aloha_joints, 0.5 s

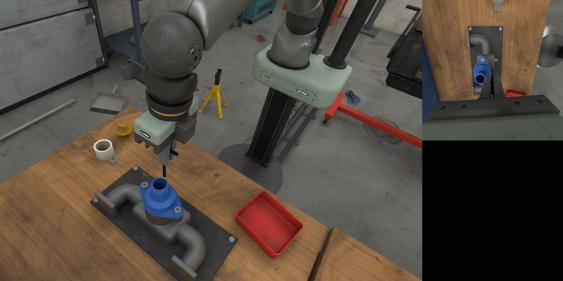R joints -3 52 -1 56 -2 71 -92, 723 15 206, 3 -5 -100, -100 -9 -2, 5. Torso joints 593. Base. Camera 944 229 583, -60 -33 -73, -58 81 11
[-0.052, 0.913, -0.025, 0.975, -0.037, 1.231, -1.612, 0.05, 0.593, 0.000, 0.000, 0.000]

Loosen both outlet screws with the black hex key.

[-0.039, 1.101, -0.127, 0.628, 0.054, 1.416, -1.085, 0.00, 0.593, 0.000, 0.000, 0.000]
